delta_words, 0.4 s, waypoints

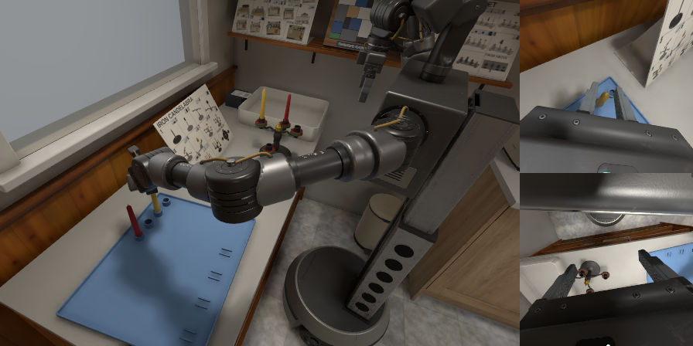R 343 304 787, 0 100 0, -30 0 -95, 110. L -314 603 641, -30 71 64, 90 0 43, 29. Base. Camera 766, 5 64 77, 100 -8 0

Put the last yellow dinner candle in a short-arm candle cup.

R right 0 L right 1 down 29 tipaway 0 B500500500
